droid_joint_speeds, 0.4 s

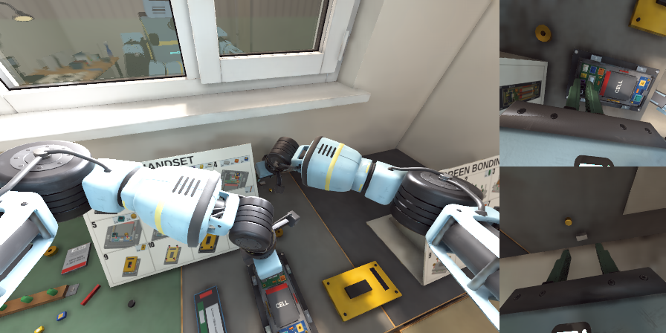R joints 101 20 -88 71 -119 59 38, 681 -86 51, 45 16 -88, -33 94 0, 47. L joints 115 9 -106 111 78 -64 28, 366 -59 55, 4 -20 -98, -97 -24 1, 11. Torso joints 420. Base. Head -3 41. Camera 191 -4 535, 75 -4 -66, -5 -100 0

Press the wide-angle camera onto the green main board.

[0.00, 0.00, 0.00, 0.00, 0.00, 0.00, 0.00, 0.57, -0.01, 0.00, -0.01, 0.00, -0.01, 0.00, 0.01, 1.00, 0.000, 0.000, 0.000, 0.000, 0.00, 0.00]
